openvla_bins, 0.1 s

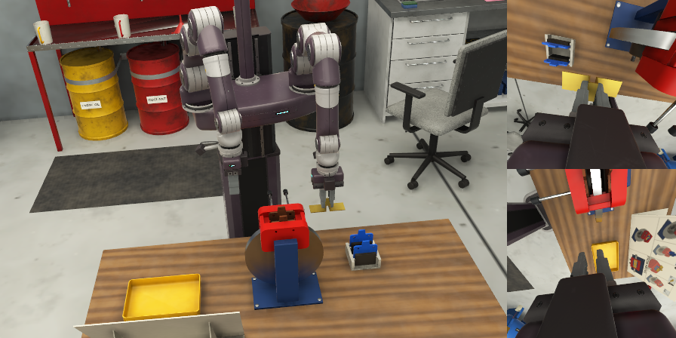R -58 55 1624, 5 84 54, 8 54 -84, 21. L 237 108 1755, 6 84 54, -100 9 -2, 16. Base. Camera 1311, -6 -84 -54

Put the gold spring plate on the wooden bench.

148 129 129 128 128 128 56 129 148 141 128 128 128 1 128 128 128
